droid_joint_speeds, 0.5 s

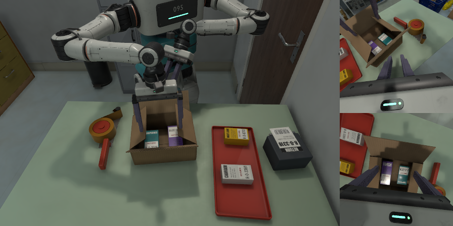R joints 99 53 -95 99 -95 87 -109, 521 -298 167, 19 -8 -98, -43 -90 0, 128. L joints 82 8 -90 122 -130 67 55, 325 -173 159, 28 -61 -75, -91 -42 0, 30. Torso joints 356. Base. Camera 990 -480 736, -64 30 -71, 48 88 -6

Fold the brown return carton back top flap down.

[-0.19, 0.00, -0.07, 0.00, -0.15, -0.19, 0.05, 0.00, 0.04, -0.03, 0.06, -0.17, 0.13, -0.06, -0.14, 0.76, 0.000, 0.000, 0.000, 0.000]
